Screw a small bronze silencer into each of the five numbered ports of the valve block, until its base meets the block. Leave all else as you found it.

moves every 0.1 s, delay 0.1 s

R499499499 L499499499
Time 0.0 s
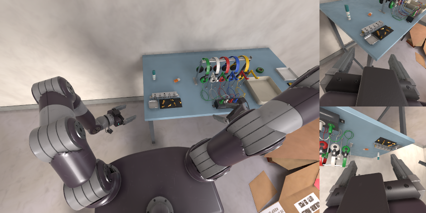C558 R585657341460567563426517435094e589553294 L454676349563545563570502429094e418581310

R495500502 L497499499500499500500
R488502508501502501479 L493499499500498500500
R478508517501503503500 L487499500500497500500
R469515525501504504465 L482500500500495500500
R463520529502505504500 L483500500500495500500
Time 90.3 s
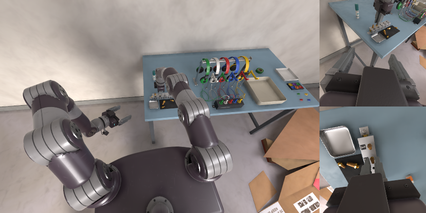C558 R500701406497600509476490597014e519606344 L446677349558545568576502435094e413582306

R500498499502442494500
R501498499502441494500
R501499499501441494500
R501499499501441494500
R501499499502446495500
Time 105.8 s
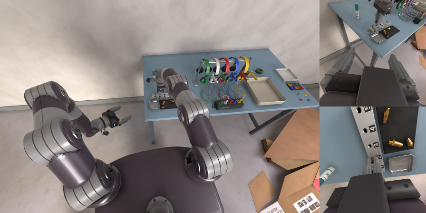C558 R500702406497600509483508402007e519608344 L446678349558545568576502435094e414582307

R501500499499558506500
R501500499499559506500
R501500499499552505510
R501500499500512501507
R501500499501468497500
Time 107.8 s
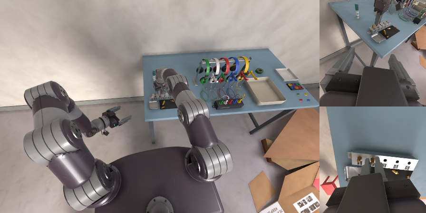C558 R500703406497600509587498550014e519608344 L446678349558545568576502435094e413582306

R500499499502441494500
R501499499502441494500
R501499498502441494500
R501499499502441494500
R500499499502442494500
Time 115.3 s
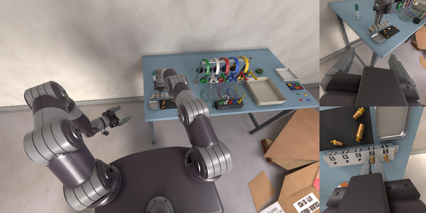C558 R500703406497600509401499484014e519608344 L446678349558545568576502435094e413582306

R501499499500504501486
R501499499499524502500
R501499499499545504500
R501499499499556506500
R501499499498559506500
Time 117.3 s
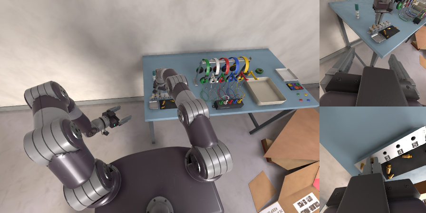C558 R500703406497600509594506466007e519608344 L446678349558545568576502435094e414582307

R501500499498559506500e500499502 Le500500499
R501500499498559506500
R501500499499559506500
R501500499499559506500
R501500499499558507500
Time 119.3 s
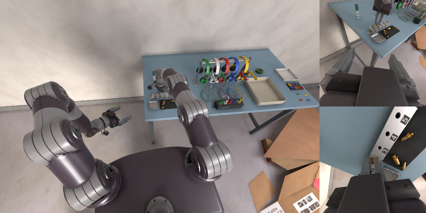C558 R500703406497600509582507443014e519608345 L446678349558545568576502435094e414582306

R501499499502440494500
R500499499502440494500
R500499499502440494500
R501499498501440494500
R501499498501440494500
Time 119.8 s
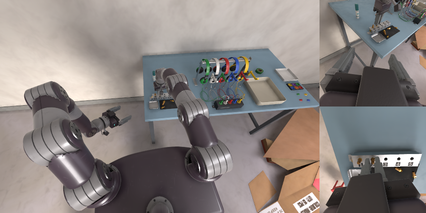C558 R500703406497600510593499537014e519608344 L446678349558545568576502435094e414583306

R501499499502440494500
R501499499502444495500
R501499499501465496500
R501499499501486498500
hold
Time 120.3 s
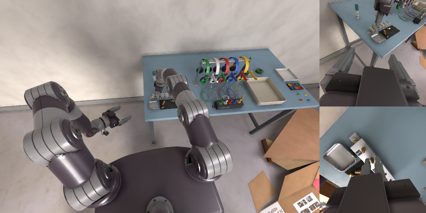C558 R500703406497600509531492595014e519608344 L446678349558545568576502435094e414582306

hold
R500499499499518502486
R500499499499535504500
R501499499499542505500
R501499499499541504516
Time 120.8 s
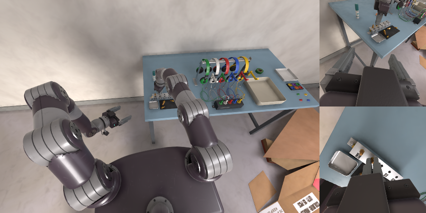C558 R500703406497600509565495576007e519608344 L446678349558545568576502435094e414583306

R501499499499532503500
R501500500500521502500
R501501500500515502500
R500502500500514502500
R500502501500514502500
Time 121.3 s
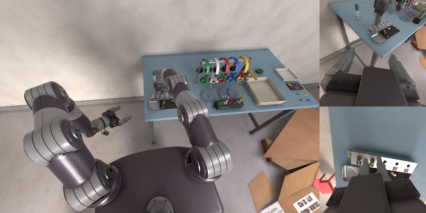C558 R500704406497600509589499545023e519608344 L446678349558545568576502435094e414583306

R499503502501513501500
R500502501501508501500
hold
hold
hold
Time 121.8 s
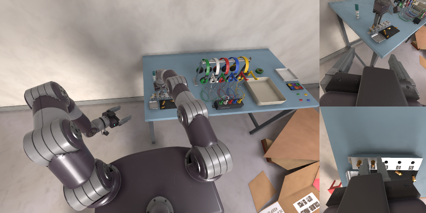C558 R500705407497599510595500531023e519610345 L446678349558545568576502435094e414583306

R500499499500492500497
R500500499500485500500
R500501499501482501500
R500501498501481501500
R500500498501481501500
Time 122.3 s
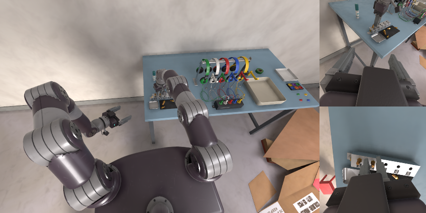C558 R500706407493599510585500553020e520611345 L446678349558545568576502435094e414583306

R500500498501481500500
R499500498501482500500
R500501498501483501500
R500500499501489501500
hold
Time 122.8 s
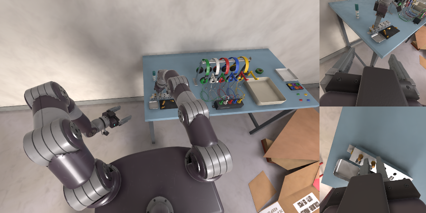C558 R499706407490599509566500575020e521611345 L446678349558545568576502435094e414583306

hold
R501499498500500500480
hold
hold
hold
R501499498500501500500
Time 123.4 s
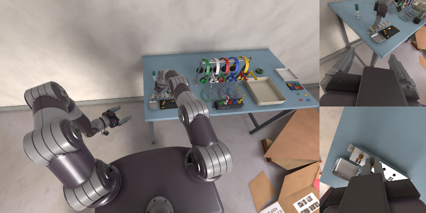C558 R499706407489599509565500576011e521611345 L446678349558545568576502435094e414583306

R501499498500506500500
R501499499500512500500
R501499499500515500500
R501499499500515500500
R501499499500515500500
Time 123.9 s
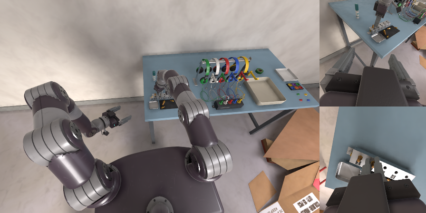C558 R499706407491599511578500563012e521610345 L446678349558545568576502435094e414583306

R501499499500515500500
R501499499500515500500
R501499499500514501500
R501499499500509501500
hold
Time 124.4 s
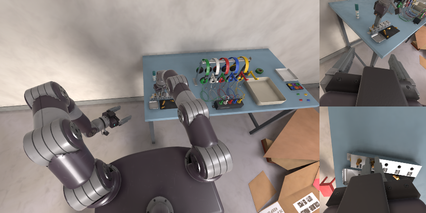C558 R500706407494599512590500544012e520610344 L446678349558545568576502435094e414583306

hold
R500499499500500500510
hold
hold
hold
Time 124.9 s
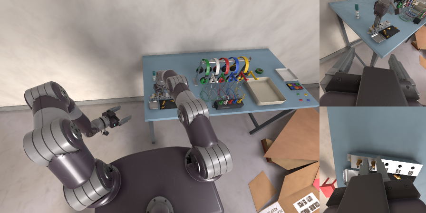C558 R499706407494599512590500543022e520610344 L446678349558545568576502435094e414583306

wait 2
R501491499
R503483498
R514481494499499499500
R526484490498498498500
R535489487497497497500
R540495486496497497500
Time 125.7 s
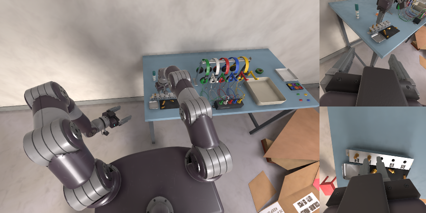C558 R507699405495599511590499544022e524599344 L446678349558545568576502435094e414583306

R541499486496497498500
R541501485496497498500
R540503485496497498500
R539505486496497498500
R537509487497497498500
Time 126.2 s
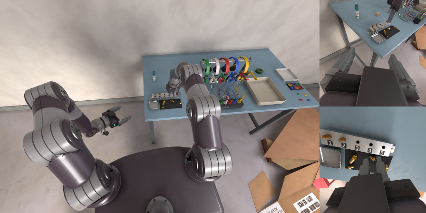C558 R527700398498600504587499549022e535594344 L446678349558545568576502435094e413583306

R532512489497497498500
R522513492
R513512495499499499500
R505508497
R502503498
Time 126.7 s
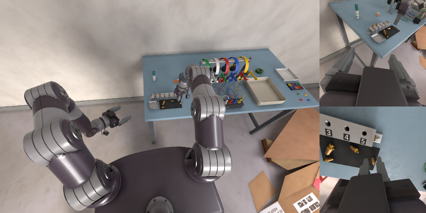C558 R539706394500600501585500552022e540597345 L446678349558545568576502435094e413583306

R500499499500500500500
hold
hold
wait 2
R499505498500503500500
R498512497500505500500
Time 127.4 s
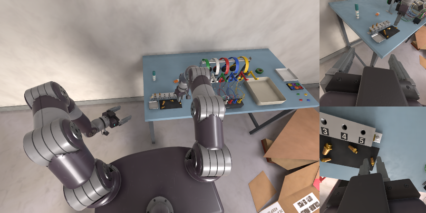C558 R539707394500600500585500553022e541598345 L446678349558545568576502435094e413583306

R499514497
R500511498
R500508498
R500506499
hold
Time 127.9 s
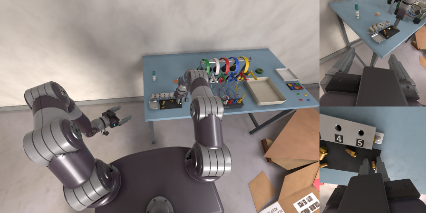C558 R539713393500600500587500549022e540603346 L446678349558545568576502435094e413582306

hold
hold
R500499499500500500485
hold
hold
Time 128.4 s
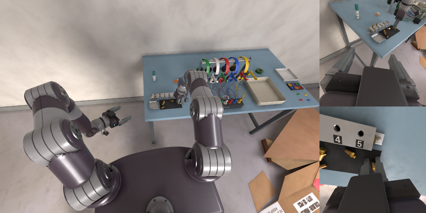C558 R539714393500600500587500549009e540604346 L446678349558545568576502435094e413583306

hold
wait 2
R499496498500490500500
R499494498500479500500
R498494497500469500500
R497495496500462500500
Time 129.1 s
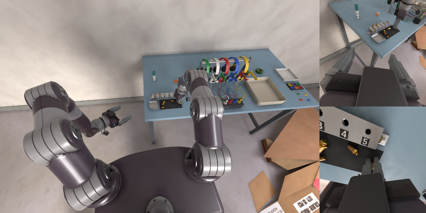C558 R538712393500600500571500570009e540602346 L446678349558545568576502435094e413583306

R497496495500459500500
R498498495500458500500
R499498496500459500500
R500499496500459499500
R500499495501459499500
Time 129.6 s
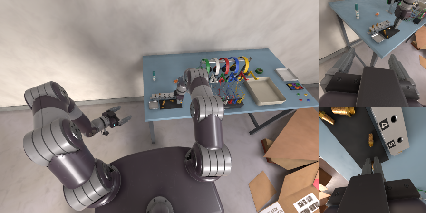C558 R537711391500600500504500600009e539600345 L446678349558545568576502435094e413583306

R501500494500459500500
R502501495500459500500
R502502496500460500500
R502503496500466500500
R502504497500474500500
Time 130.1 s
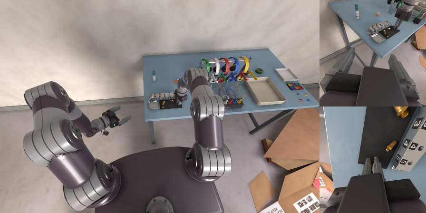C558 R538712389500600500442500581009e540600345 L446678349558545568576502435094e413583306

R501503498501486500500
R500500499501495500500
hold
hold
R500499499500500500514
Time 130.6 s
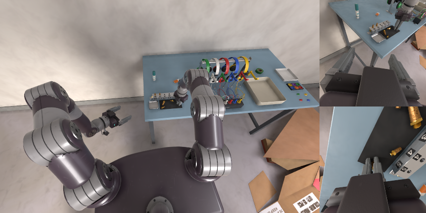C558 R538713388500600500428500569009e540600345 L446678349558545568576502435094e413583306

hold
hold
hold
R501499499501500499500
R501498499503500496500
R502497500507500492500
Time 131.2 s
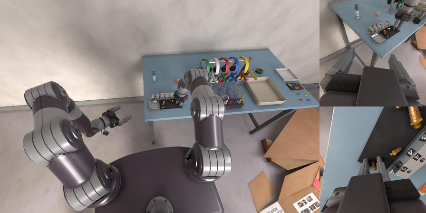C558 R538713388501600501428500569023e539600345 L446678349558545568576502435094e413583306

R502496500511500488500
R502495501515500486500
R501495501515500486500
R500495501515500486500
R501495501516501484500
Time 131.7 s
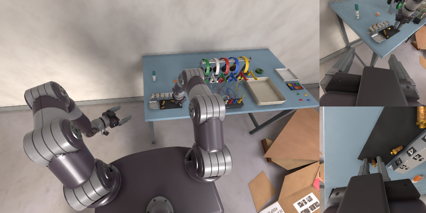C558 R539712389519596520428500569023e533597340 L446678349558545568576502435094e414583306

R502494501517501484500
R502494502517500483500
R502494502518500483500
R502494502518500483500e484525486
R502494502518500483500
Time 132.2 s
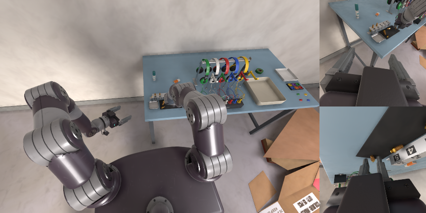C558 R540709390546575548428500569023e523608327 L446678349558545568576502435094e414583306

R502494501516500485500
R502495501513500488500
R502497500507500493500
R501498499503500497500
R501499499
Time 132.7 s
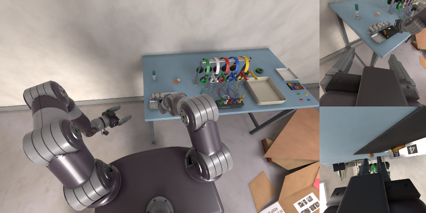C558 R540707391558553561428500569023e520615324 L446677349558545568576502435094e414582306

hold
R501500499500500500492
R502503499
R502507499
R502507500
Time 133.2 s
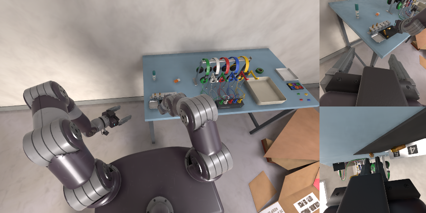C558 R541707391559553562428500569015e519616324 L446677349558545568576502435094e414582306

R501506499
R501503499
hold
hold
R501499499499500500491
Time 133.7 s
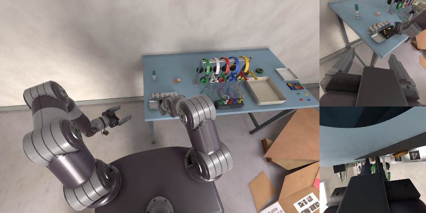C558 R541710391559552562428500569015e520619324 L446677349558545568576502435094e414582306

hold
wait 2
R500499499501500500497
hold
R501500499500499500497
R501500500500500500497
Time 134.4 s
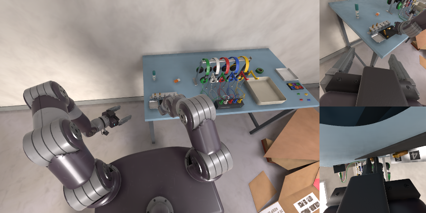C558 R541710391559553562428500569008e519618324 L446677349558545568576502435094e414582306

R501499499500500500497
R501498499500500500497
R501492500500500501497
R499485500502501503497
R494479502508507512500
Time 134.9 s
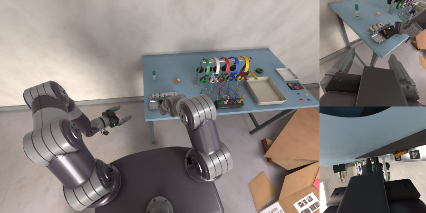C558 R541708391558553562427499569008e520615324 L446677349558545568576502435094e414582306

R488477505514513523500
R484481507517517531500
R483486508518519534500
R483490508517521535500
R483492508516521535500
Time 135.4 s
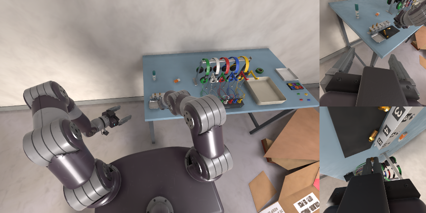C558 R534699394548562562460452578008e521606320 L446677349558545568576502435094e414582306

R483493508515522535497
R483495507514523535497
R483496507513523535497
R483497508512523535497e503499498
R483498508510524535497e503498501
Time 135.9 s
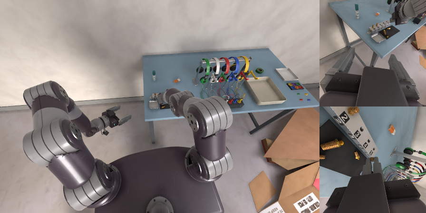C558 R525697398533570563524429567008e523605317 L446677349558545568576502435094e414582306

R483499508508525535497e502498504
R484499507507526535497e502499505
R484501507506526535497
R484503507505526535497
R484505507504525534497
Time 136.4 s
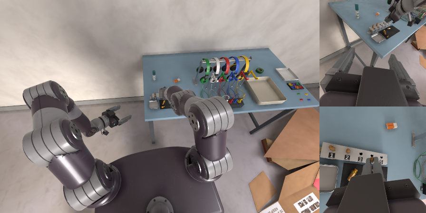C558 R516696402516577562586458530008e524604319 L446677349558545568576502435094e414581306

R487508505502521528497
R491511503501516521497e500508507
R495507502500508512497e500504506
R498502500500502504497
hold
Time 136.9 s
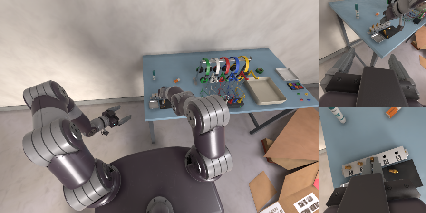C558 R510701405502579561600500497008e525608320 L446677349558545568576502435094e414581306

hold
R500501499
R500503499500500499500
R500504499
R500504499
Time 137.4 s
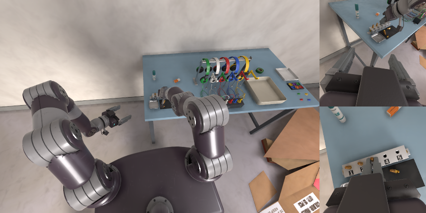C558 R509702405503579561600499497008e525610320 L446677349558545568576502435094e414581306

R501503499
R501501499
R501500499501500500497
R501500499
R501500499500500500497
